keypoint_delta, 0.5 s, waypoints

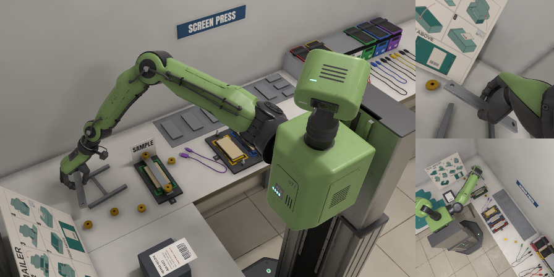R -435 1067 876, 1 100 -2, -94 0 -35, 18, tips 15 31 124, 24 64 125, 6 65 125, -10 42 56. Base. Camera 1128, 0 70 71, 100 1 0

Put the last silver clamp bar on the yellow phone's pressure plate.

R507416498452498451486488453t503526490i498486495m499486494r500500500
